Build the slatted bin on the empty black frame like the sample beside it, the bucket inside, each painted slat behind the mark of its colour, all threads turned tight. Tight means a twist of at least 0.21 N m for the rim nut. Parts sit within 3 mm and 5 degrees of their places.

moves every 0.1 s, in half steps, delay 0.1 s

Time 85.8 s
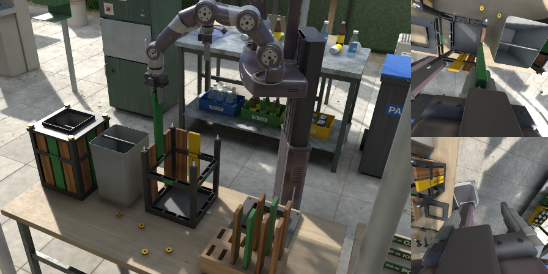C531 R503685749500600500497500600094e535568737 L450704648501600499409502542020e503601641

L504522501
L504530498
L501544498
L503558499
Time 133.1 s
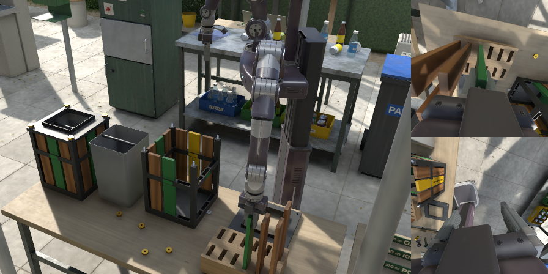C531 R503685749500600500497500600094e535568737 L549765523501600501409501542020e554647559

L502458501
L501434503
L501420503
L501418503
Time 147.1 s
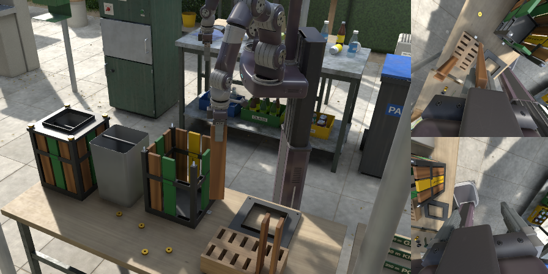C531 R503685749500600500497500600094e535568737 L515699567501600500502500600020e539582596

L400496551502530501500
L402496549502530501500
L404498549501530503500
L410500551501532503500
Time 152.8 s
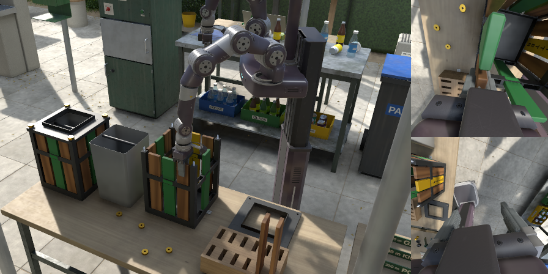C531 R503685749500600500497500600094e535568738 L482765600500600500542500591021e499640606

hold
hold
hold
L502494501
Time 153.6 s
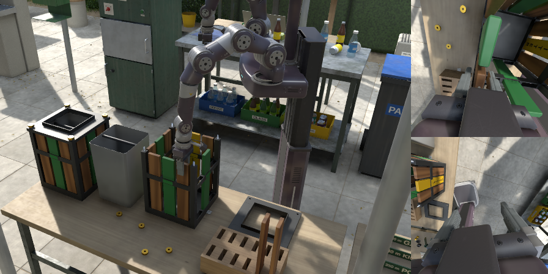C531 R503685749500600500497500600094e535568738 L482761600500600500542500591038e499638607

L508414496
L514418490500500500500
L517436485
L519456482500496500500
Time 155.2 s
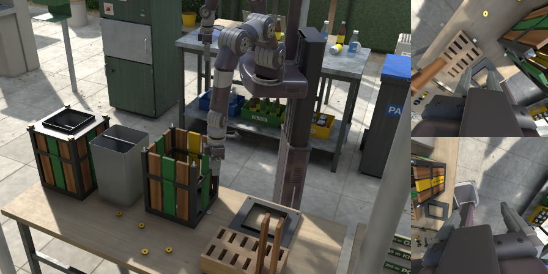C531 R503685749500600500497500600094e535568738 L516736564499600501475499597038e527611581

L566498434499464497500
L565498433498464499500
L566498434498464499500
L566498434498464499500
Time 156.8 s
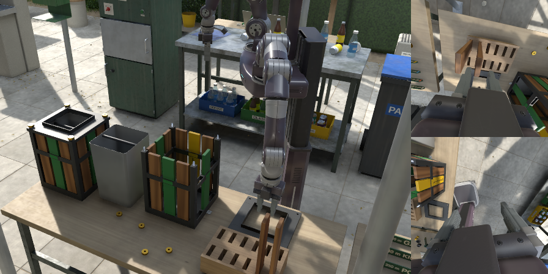C531 R503685749500600500497500600094e535568738 L560746518501600501409500542038e562629558

L502578501
L501568503
L498548503
L499528502
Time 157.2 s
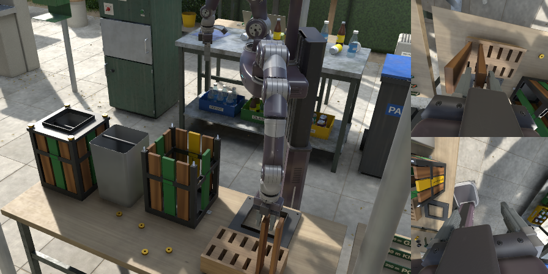C531 R503685749500600500497500600094e535568738 L561762518501600501409500542038e562646557

L501512503
hold
hold
hold
hold
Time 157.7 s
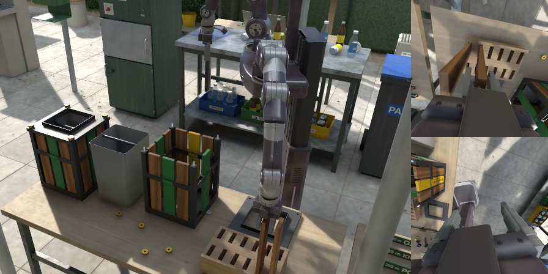C531 R503685749500600500497500600094e535568738 L561765518501600501409500542038e562650557

L499498502
hold
L499498502
hold
hold
L501498503500500500463
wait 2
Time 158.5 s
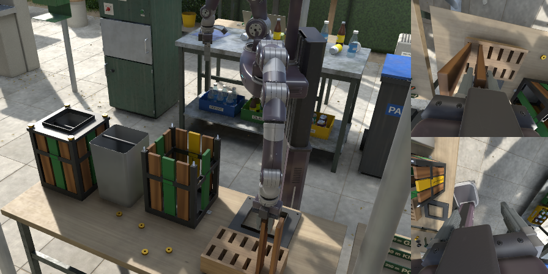C531 R503685749500600500497500600094e535568738 L560765518501600501409500542020e562650557

hold
L499494502
L501484503
L502468501
L502446501
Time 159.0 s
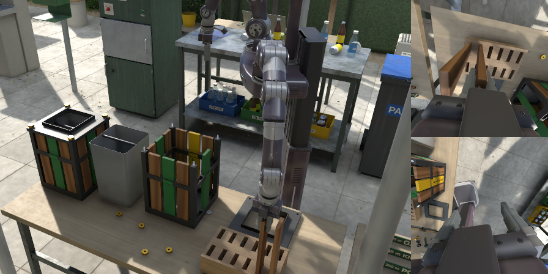C531 R503685749500600500497500600094e535568738 L560763518501600501409501542020e562648557

L499426502
L499416502
L501414503
L502406501
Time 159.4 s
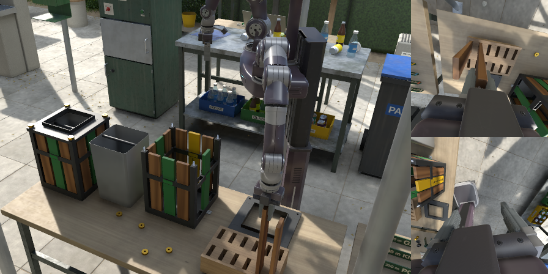C531 R503685749500600500497500600094e535568738 L560748518501600501409501542020e562635557

L502396501
L502392501
L502388501
L501390503
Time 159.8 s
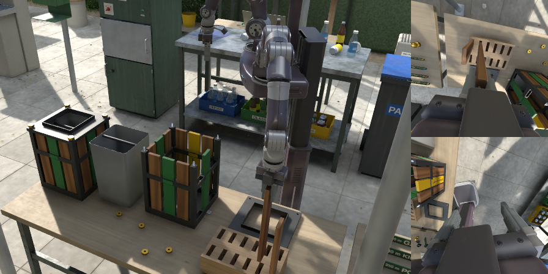C531 R503685749500600500497500600094e535568738 L560726517501600501409501542020e562616561

L498390503
L497390508
L494394516
L489396527
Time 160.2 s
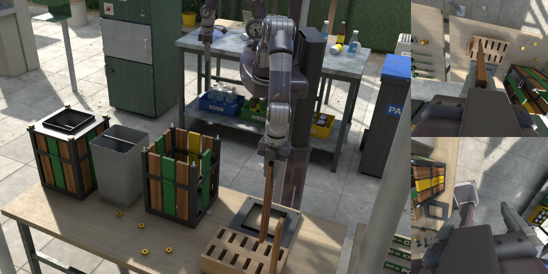C531 R503685749500600500497500600094e535568738 L560702518501600501409501542020e563599568

L486398539
L481406553
L478416565499500502500
L472430578
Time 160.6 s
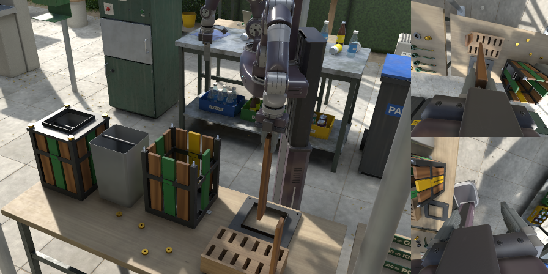C531 R503685749500600500497500600094e535568738 L556682527501600500409501542020e562584580

L468442587
L465458592
L463468598
L462480602
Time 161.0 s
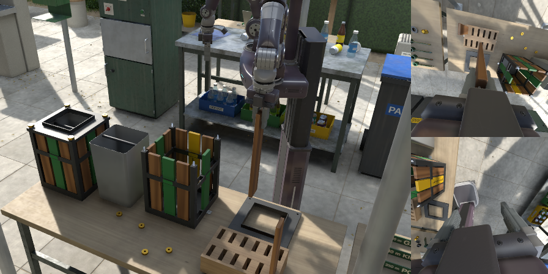C531 R503685749500600500497500600094e535568737 L549671546501600499409501542020e560572598

L462490602
Re501500498 L462494602e499472559
Re501500498 L462496602e499468552
L463498601
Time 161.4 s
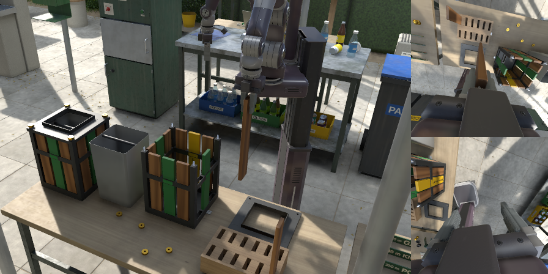C531 R503685749500600500497500600094e535568737 L541669568501600499409501542020e560565614

L462498602
L462498602
L462498602
L462498602
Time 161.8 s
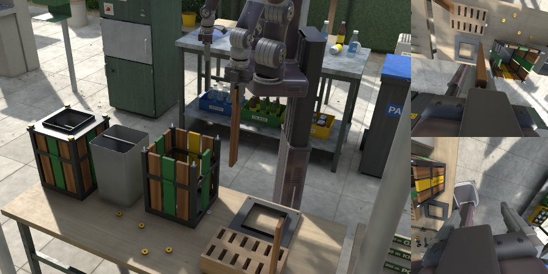C531 R503685749500600500497500600094e535568737 L532669589501600499409502542020e562562626

L462496600
L461496601
L462498602
L462498602
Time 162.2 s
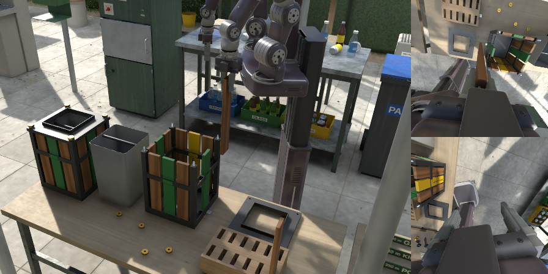C531 R503685749500600500497500600094e535568737 L524669611501600498409502542020e566562632

L462500600
L465510592
L471524579
Re501500498 L480548559503498499500e426508510
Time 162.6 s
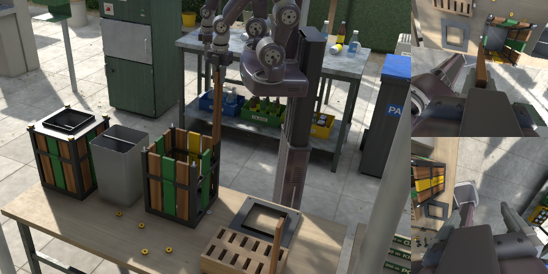C531 R503685749500600500497500600094e535568737 L516671631501600498410502543020e563562632

L487570537
L495588518503500499500
L499596504
L503588499
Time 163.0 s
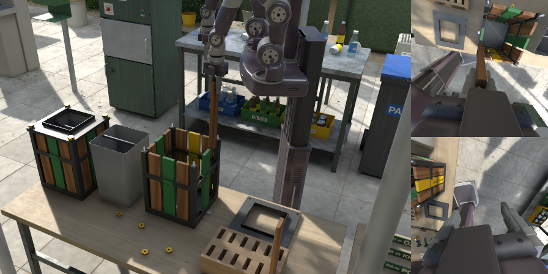C531 R503685749500600500497500600094e535568737 L513688639501600499409501542020e545566635

L503570499
L503548499
L503528499
L503512499
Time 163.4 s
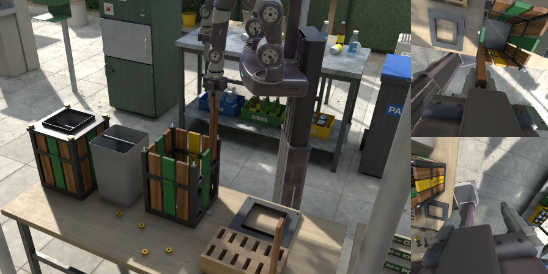C531 R503685749500600500497500600094e535568737 L513702639501600500409501542020e529576637

hold
hold
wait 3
L504498498
hold
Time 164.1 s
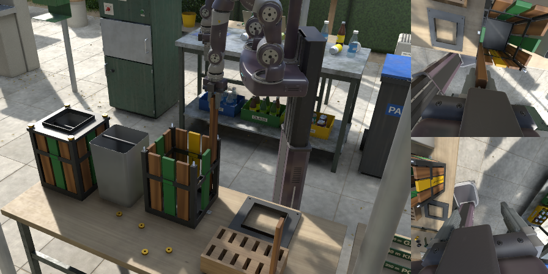C531 R503685749500600500497500600094e535568737 L514703639501600500409501542020e527577637

hold
hold
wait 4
L503506499
L504514501
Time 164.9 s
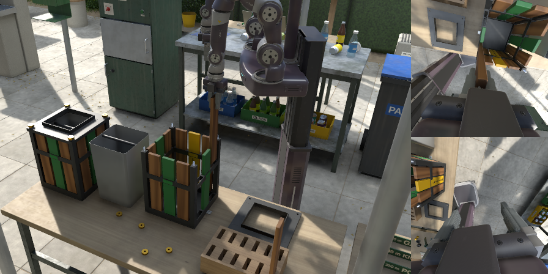C531 R503685749500600500497500600094e535568737 L514703638501600500409501542020e527577637

L503524502
L502532501
L503544499
L501558498
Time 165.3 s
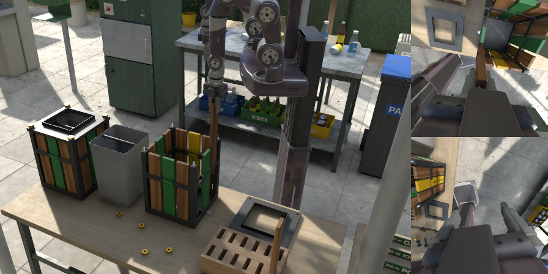C531 R503685749500600500497500600094e535568737 L514710639501600500409501542021e523582638

L501578498
L503594499
L503602499
L503602499
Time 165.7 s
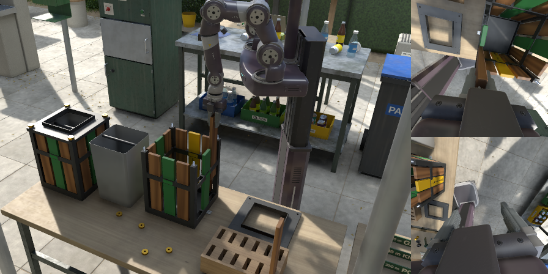C531 R503685749500600500497500600094e535568737 L514729639501600500409501542021e511599639

Re501500498 L503598499e437610504
L504588501
L504568501
L503548499
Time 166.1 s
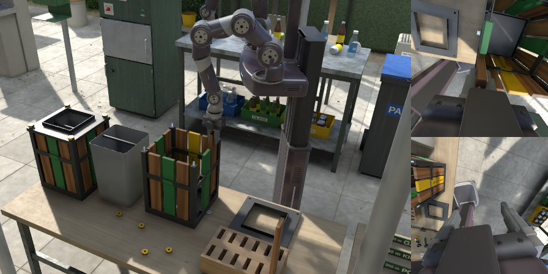C531 R503685749500600500497500600094e535568737 L514751639501600500409501542021e499623641

L503538499
L503534499502500501500
L501532498
L501532498
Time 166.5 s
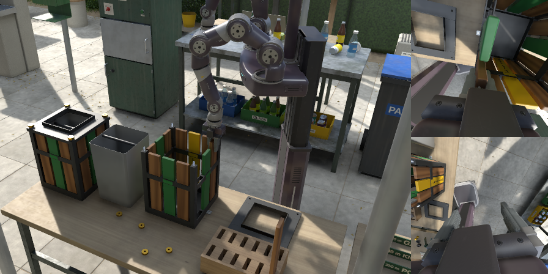C531 R503685749500600500497500600094e535568737 L514760639501600500409501542020e498633641

L501526498
L503520499
L503510499
hold
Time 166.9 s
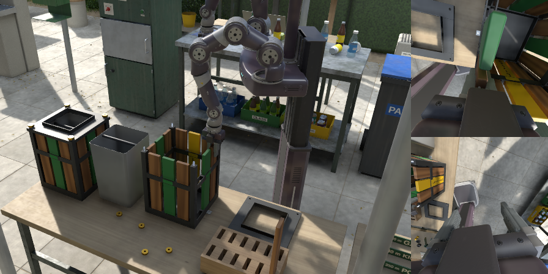C531 R503685749500600500497500600094e535568737 L514765639501600501409501542021e498640640

hold
hold
L502502501500500500517
hold
hold
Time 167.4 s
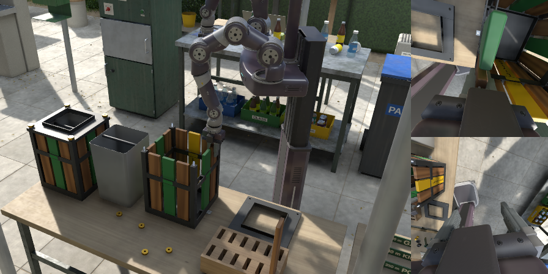C531 R503685749500600500497500600094e535568737 L514766639501600500409501542022e498640640

L501498498
L501494498
L503484499
L503472499
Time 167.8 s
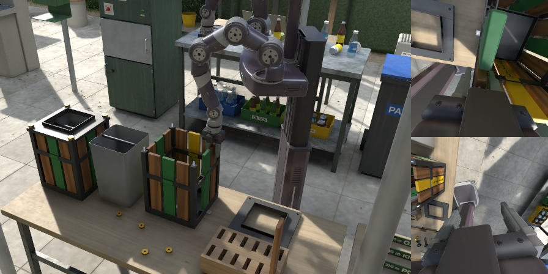C531 R503685749500600500497500600094e535568737 L514766639501600501409501542038e498640640

L501446498
L502422497
L507410490
L512410479499500502500
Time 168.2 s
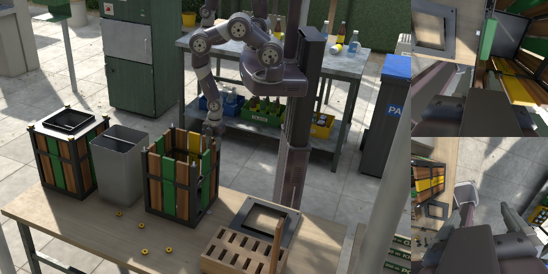C531 R503685749500600500497500600094e535568737 L514754639501600501409500542038e499629640

L522426457
L532446437498500499500
L539468420
L544486406
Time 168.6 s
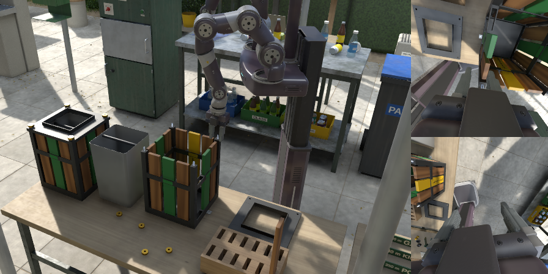C531 R503685750500600500497500600094e535568737 L518738630500600500409500542038e503613629

L547496401
L549498403
L549500403
L548500404
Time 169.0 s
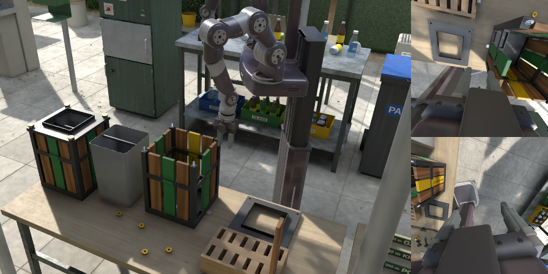C531 R503685749500600500497500600094e535568737 L527736610499600501409499542038e512611600

L549498405
L548498404
L546498406498500496500
L545498405
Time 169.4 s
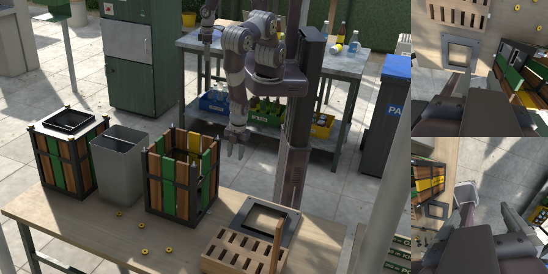C531 R503685749500600500497500600094e535568737 L537736589499600501409499542038e531610579

L545498405
L545498405
L541498410
L540498416
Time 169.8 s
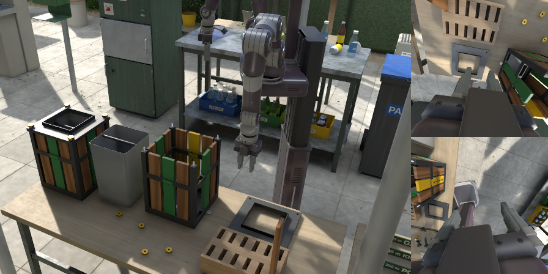C531 R503685749500600500497500600094e535568737 L546736569500600501409500543038e547609570

L531498436
L521498458498498499500
L515498471
L511498476
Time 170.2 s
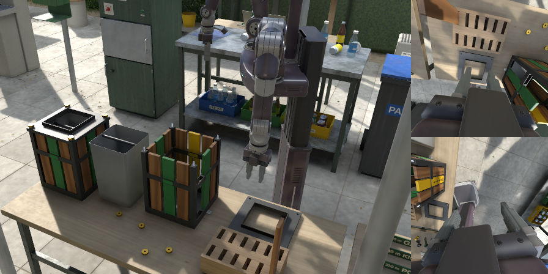C531 R503685749500600500497500600094e535568737 L553736554500600501409500542038e555609565

L511498476500500500500
L513498477
L514498476
L519498465
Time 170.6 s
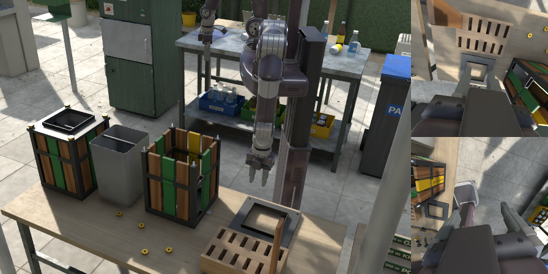C531 R503685749500600500497500600094e535568737 L555736549500600501409500542038e557610563

L530498438
L540496416
L544498406
L543500408
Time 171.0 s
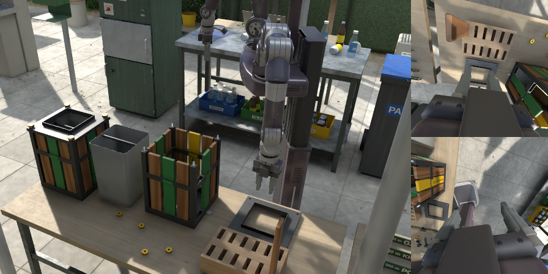C531 R503685749500600500497500600094e535568737 L561736536500600501409500542038e563613560

L541506414
L536520425
L524542446
L515562467
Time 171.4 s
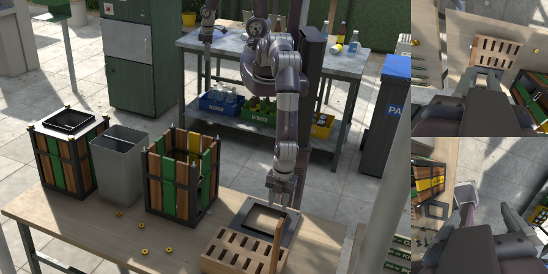C531 R503685749500600500497500600094e535568737 L570738516500600502409499542038e569624556

Re501500498 L507576486e503574478
Re502500497 L502580497e501570484
L499580504
L499564502
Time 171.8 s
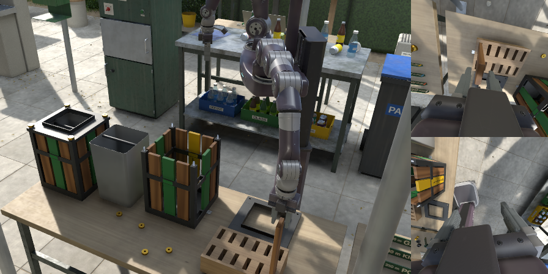C531 R503685749500600500497500600094e535568737 L572754512500600502409500542038e570640552

L499542502
L499522504
L499508504
hold
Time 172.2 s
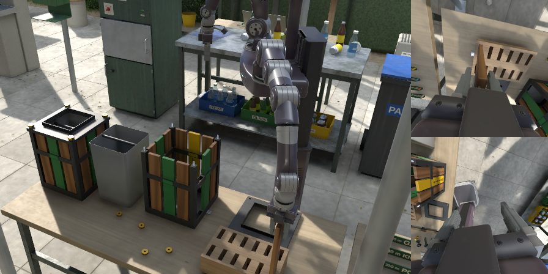C531 R503685749500600500497500600094e535568737 L572764512500600501409500542038e570651553

hold
hold
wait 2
L498498503
hold
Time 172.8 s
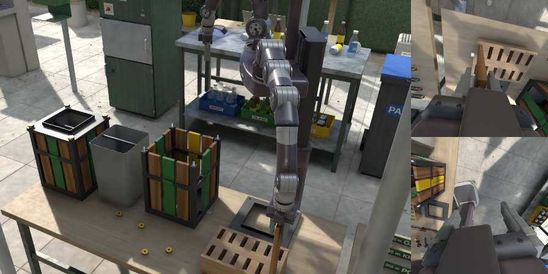C531 R503685749500600500497500600094e535568737 L572765512500600501409500542038e570651553

hold
hold
L501496503500500500463
hold
hold
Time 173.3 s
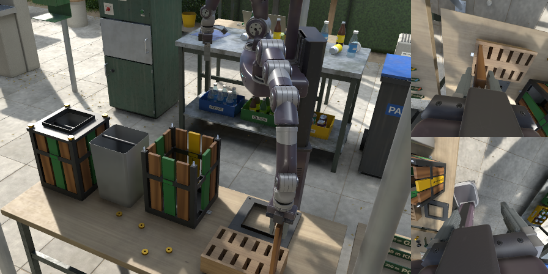C531 R503685749500600500497500600094e535568737 L572765512500600501409500542021e570651553

hold
L500494500
L500482500
L500462500
L501440503
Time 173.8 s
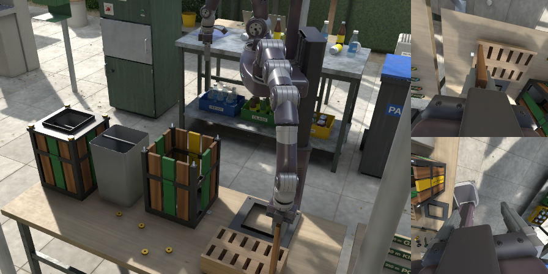C531 R503685749500600500497500600094e535568737 L572763512500600501409500542020e570649553

L501424503
L501416503
L501412503
L499404504
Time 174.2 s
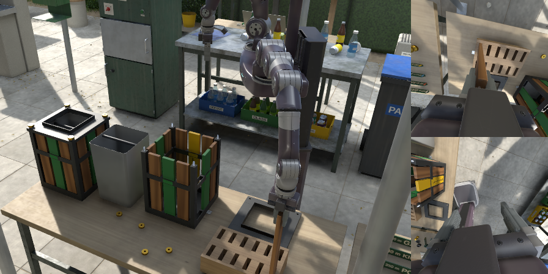C531 R503685749500600500497500600094e535568737 L572749512500600501409500542020e570634552

L497398505
L492394512
L485394522
L475400534
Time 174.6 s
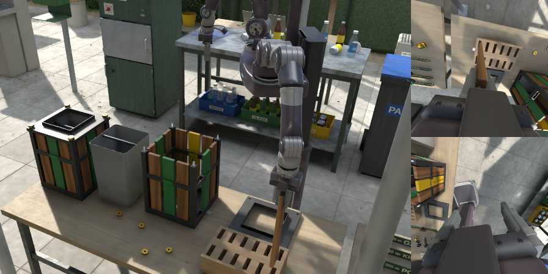C531 R503685749500600500497500600094e535568737 L571727513501600501409500542020e569615556

L465408544
L456422557
L449438569
L443452577
